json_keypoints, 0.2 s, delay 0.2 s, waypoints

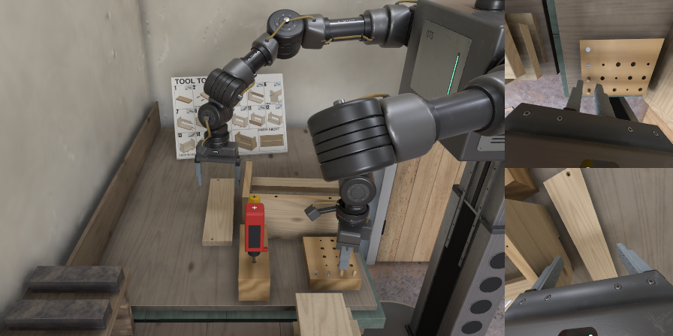R 636 -109 124, -1 6 -100, 98 -19 -2, 98. L 342 196 101, 0 0 -100, -28 -96 0, 22. Base. Camera 585 860 741, -4 -86 -51, -100 4 1
{"right": {"points": [636.4, -115.8, 243.5, 577.6, -97.6, 124.8, 693.5, -120.2, 122.7]}, "left": {"points": [342.0, 195.2, 221.4, 335.8, 175.3, 101.4, 347.6, 215.9, 101.5]}, "base": [0.0, 0.0, 0.000]}

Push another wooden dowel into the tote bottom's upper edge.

{"right": {"points": [634.5, -111.2, 198.7, 575.1, -109.1, 78.9, 693.2, -112.1, 78.5]}, "left": {"points": [341.7, 195.1, 221.5, 335.5, 175.1, 101.5, 347.3, 215.8, 101.6]}, "base": [-0.7, 0.0, 0.000]}
